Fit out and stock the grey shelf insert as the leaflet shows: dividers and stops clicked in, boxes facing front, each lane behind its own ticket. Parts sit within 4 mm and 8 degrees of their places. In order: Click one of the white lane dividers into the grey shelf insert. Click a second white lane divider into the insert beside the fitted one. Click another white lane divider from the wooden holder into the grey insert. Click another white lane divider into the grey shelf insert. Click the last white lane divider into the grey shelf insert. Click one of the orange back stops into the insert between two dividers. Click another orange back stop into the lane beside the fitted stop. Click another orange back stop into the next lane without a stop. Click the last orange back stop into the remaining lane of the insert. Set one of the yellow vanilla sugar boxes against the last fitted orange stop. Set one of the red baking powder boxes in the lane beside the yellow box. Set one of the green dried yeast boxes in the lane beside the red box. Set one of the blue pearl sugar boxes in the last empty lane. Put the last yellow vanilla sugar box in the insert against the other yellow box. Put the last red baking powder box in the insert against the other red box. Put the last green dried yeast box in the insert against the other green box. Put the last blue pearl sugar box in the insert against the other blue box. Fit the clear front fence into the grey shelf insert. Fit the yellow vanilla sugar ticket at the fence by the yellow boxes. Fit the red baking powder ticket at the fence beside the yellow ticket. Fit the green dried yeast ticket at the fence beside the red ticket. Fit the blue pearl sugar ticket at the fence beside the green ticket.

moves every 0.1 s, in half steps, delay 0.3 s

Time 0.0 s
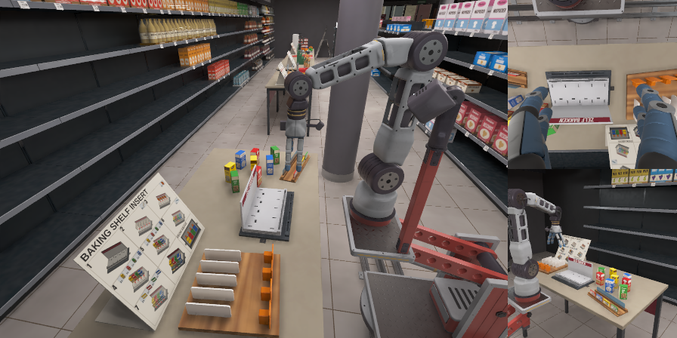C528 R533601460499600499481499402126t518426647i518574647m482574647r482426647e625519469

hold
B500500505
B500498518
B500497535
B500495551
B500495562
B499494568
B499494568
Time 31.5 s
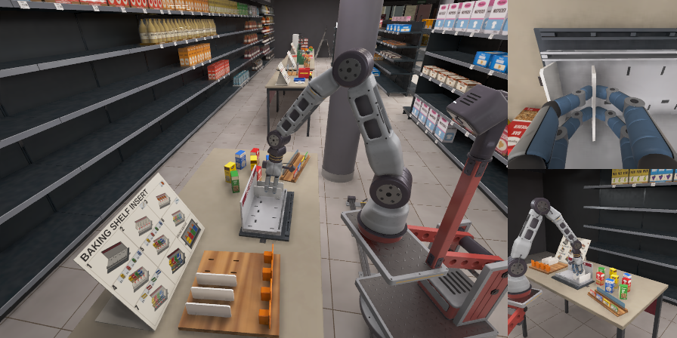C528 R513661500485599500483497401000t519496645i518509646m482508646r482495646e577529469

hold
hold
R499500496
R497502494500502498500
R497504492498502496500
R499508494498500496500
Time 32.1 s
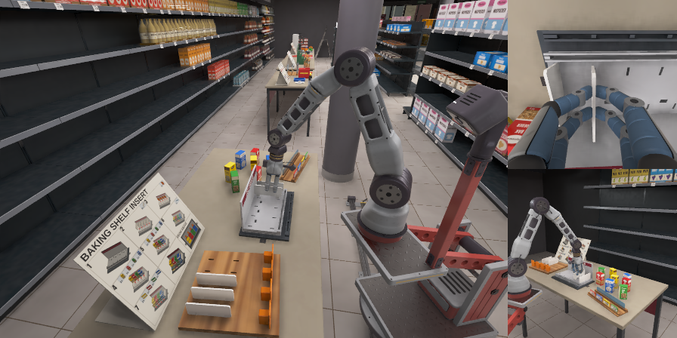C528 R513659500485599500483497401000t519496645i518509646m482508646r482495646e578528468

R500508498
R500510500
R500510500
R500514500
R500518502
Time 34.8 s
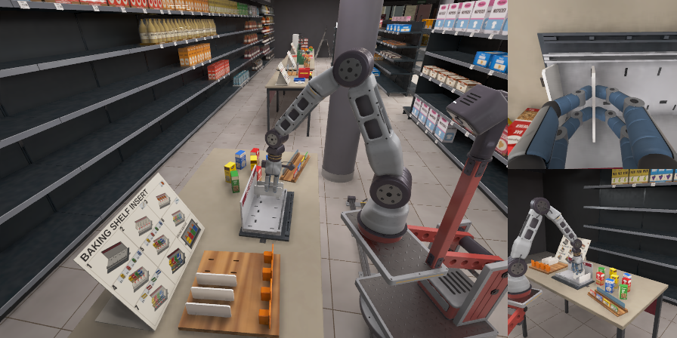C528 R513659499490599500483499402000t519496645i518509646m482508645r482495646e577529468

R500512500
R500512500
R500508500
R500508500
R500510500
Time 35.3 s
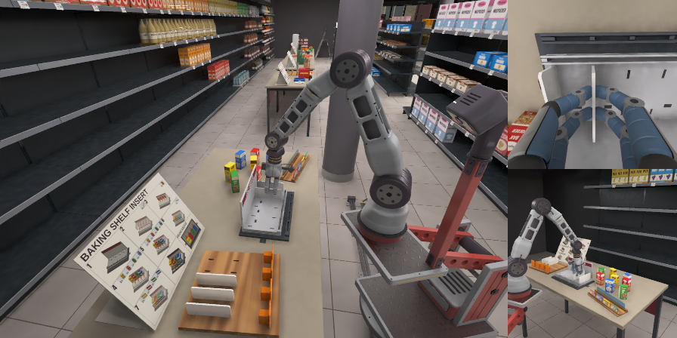C528 R513662499490600501483499402000t519496645i518509646m482508645r482495646e575530469

R500512500
R498516500
R498514500
R500508500
R500504500
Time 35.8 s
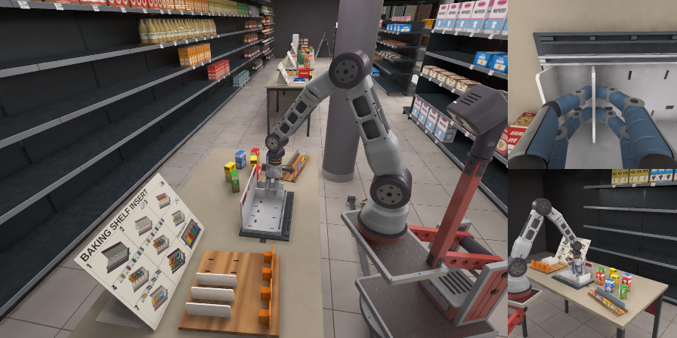C528 R514663499490599501483499402000t519496645i518509646m482508645r482495646e574530469

R500498500
R500494500
R500492500
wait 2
R500496500t500523487i500466479m500469480r500532478
Rt500507497i500489496m500490496r500511496
Rt500499500i500500501m500500501r500500501
Ri500500499m500501500r500500499
R500496500t500500499i500500499r500500499
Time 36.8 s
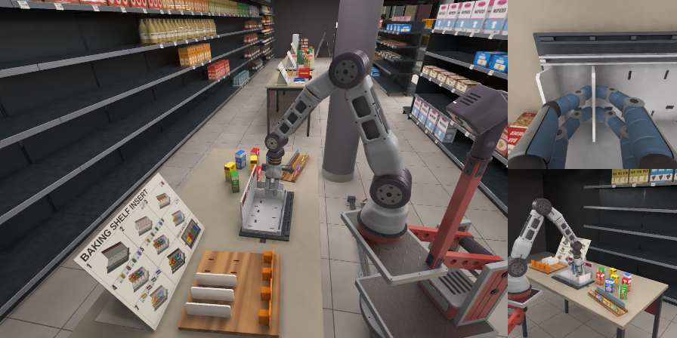C528 R514663499490600501482499402000t519495645i518509646m482508646r482495646e574530469

R500490500t500500499i500500499m500500499r500500499
R500470500t500498499i500502499m500502499r500498499
R499448496t500492500i500507499m500507499r500491499
R503430475500498498500t500488501i500511500m500511500r500487500
R506428451t500488501m500511500r500488500
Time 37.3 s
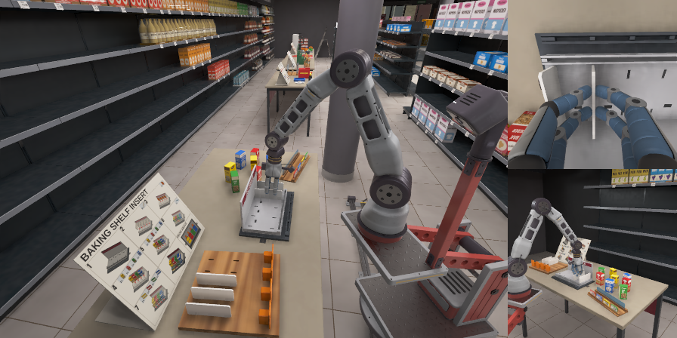C528 R514661499490600501483499402003t519493646i518511647m482511646r482492647e575530469

R504454421m500506501r500492501
R499486401500498498500i500502500
R488506391499498496500
R476508390499498496500
R468510391
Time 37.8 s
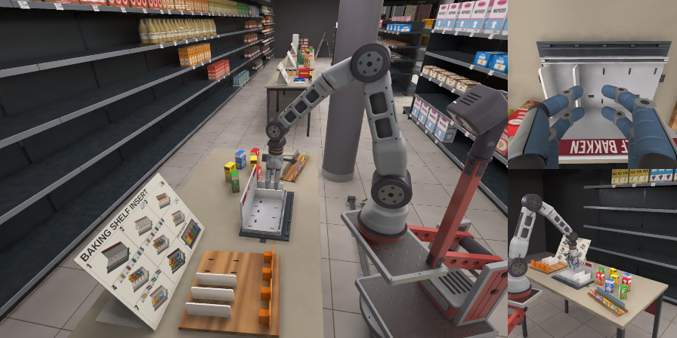C528 R514647487491600501483499401027t519479646i518522647m482522646r482479646e586524460

R464508394500498498500
R462510394498498498500
R460510396498496496500
R458508396
R456510397500498498500
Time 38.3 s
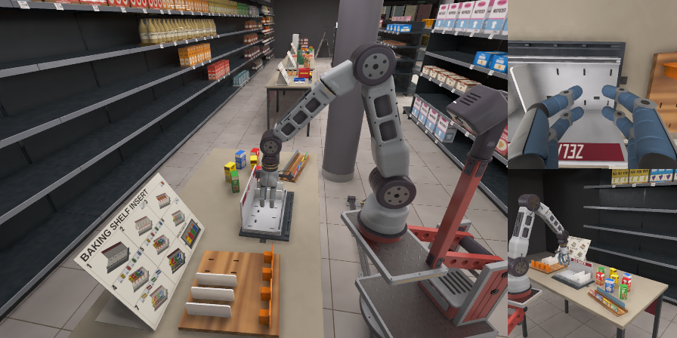C528 R507649458494600501485500401028t519478646i518522646m482522647r482478647e583524450

R456510397498498498500
R454510397498498496500
R454508397
R452510397500496498500
R451510399498496498500
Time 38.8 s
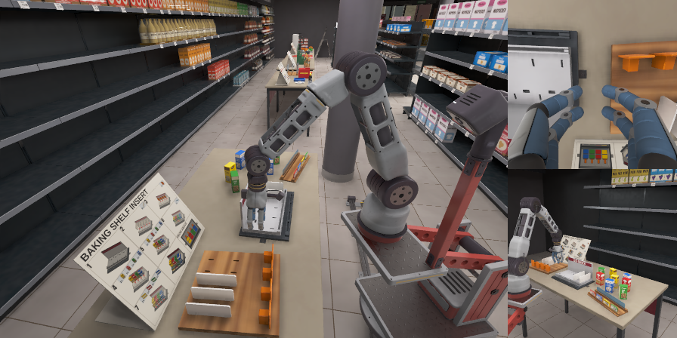C528 R496651430496600501487500401028t519478646i518522646m482522647r482478647e572528441

R447510402498498498500
R446508410498498498500
R443508421
R443510437
R445510449500498500500
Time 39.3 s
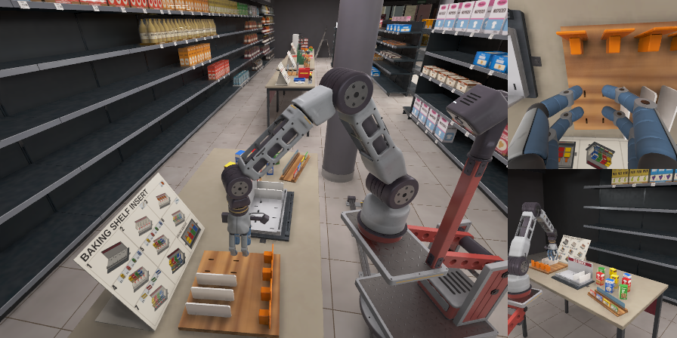C528 R483653403499600500490500401028t519478646i518522646m482522647r482478647e559537428

R455514463
R468518474
R482514486498500500500
hold
hold
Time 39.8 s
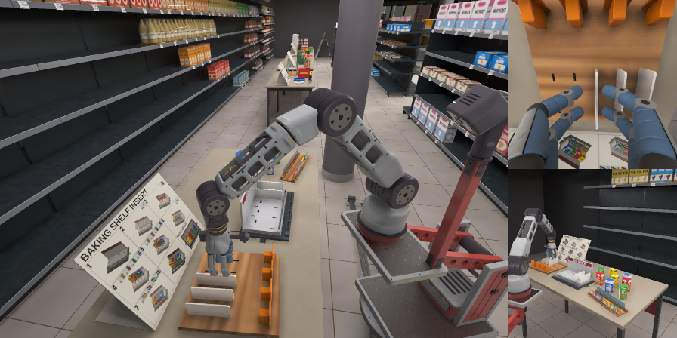C528 R470656389500600500491500400028t519478646i518522646m482522647r482478647e548548419

hold
R500522500t500501500i500499500m500498500r500502500
R500540500t500504500i500495500m500495500r500505500
R500544500m500495500r500505500
R500530500t500504500i500495500m500495500r500505500
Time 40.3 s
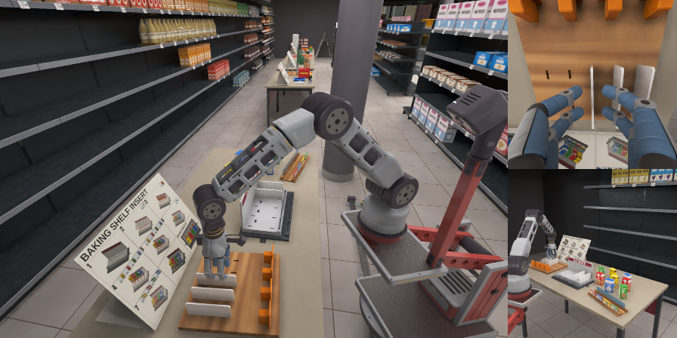C528 R468658388500600499491499400028t519478646i518522646m482522647r482478647e546550418

R500516500t500504500i500495500m500495500r500505500
Rt500504500i500495500m500495500r500505500
Rt500504500i500495500m500495500r500506500
Rt500504500i500495500m500495500r500506500
Rt500504500i500495500m500495500r500506500
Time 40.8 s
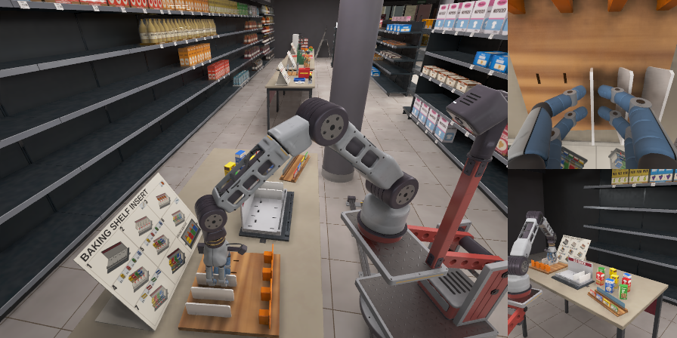C528 R469666388500600499491499400015t519484646i518516646m482515647r482485647e543553417

Rt500504500i500495500m500495500r500506500
Rt500504501i500495500m500495500r500505500
R500496500t500504500i500498500m500499499r500501499
R500478500t500501500i500498499m500497499r500504498
R500456500t500512493i500480489m500479489r500522488
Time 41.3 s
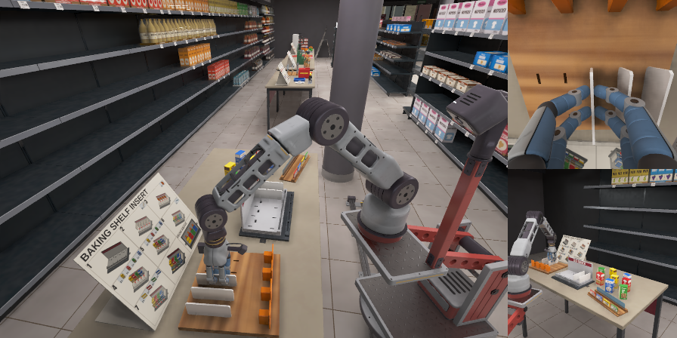C528 R469666388500600499491499400003t519490646i518509647m482509647r482492648e543553417

R502428502t500523485i500464476m500464476r500537476
R506410503t500531478i500456465m500455464r500545463
R519398506500502500500r500544464
R534402510t500529480i500458466
R559424519r500543465
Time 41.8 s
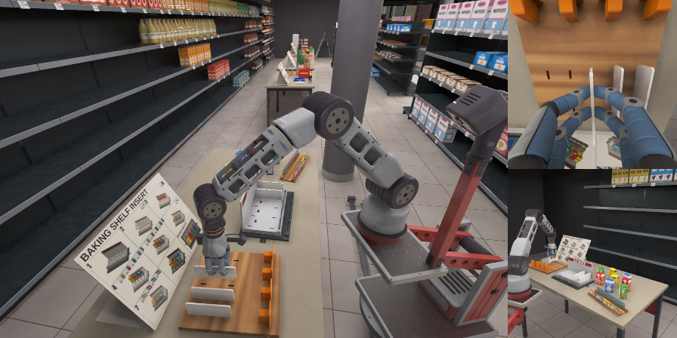C528 R469655388500600499491499400000t519493645i518507646m482507646r482494646e546550419

R582456530500502498500
R591486547
R587506563500504500500
R576516577
R570516586502502498500
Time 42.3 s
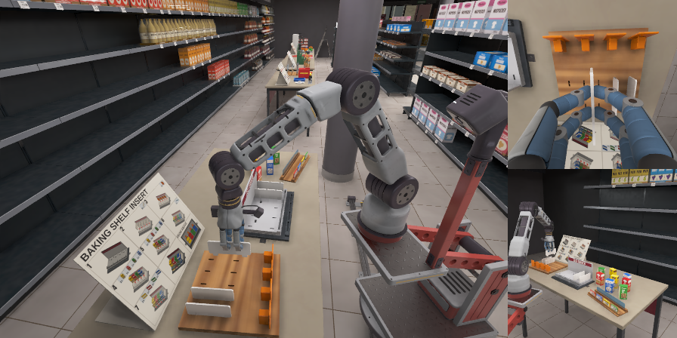C528 R484636393500600499489499401000t519494645i518507646m482507646r482494646e562536424

R560518593502502498500
R555518596
R551518598502504500500
R549518601
R545518601500504500500
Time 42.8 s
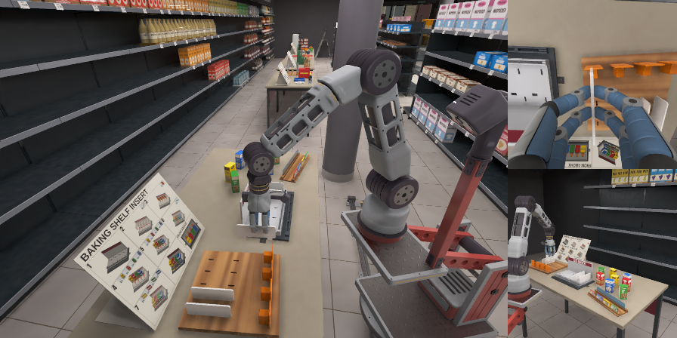C528 R501639413500600499487499401000t519494645i518507646m482507646r482494646e577526435

R541520602
R536518604502502500500
R532518605502502500500
R522516606502502500500
R512518607
